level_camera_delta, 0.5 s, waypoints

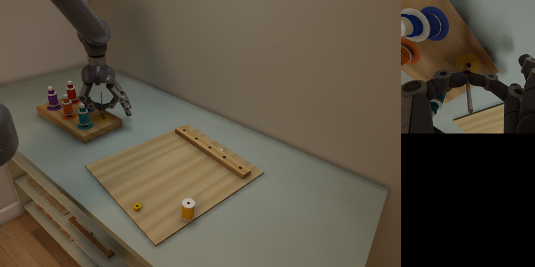R -327 528 961, 0 100 0, 98 0 21, 0, tips 0 -14 157, 30 95 176, 0 9 159, -30 95 176. Base. Camera 606, 5 53 84, 100 -8 0

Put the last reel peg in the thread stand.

R502506501502500493499t500504498i500500500m500493496r500500500 B500500500
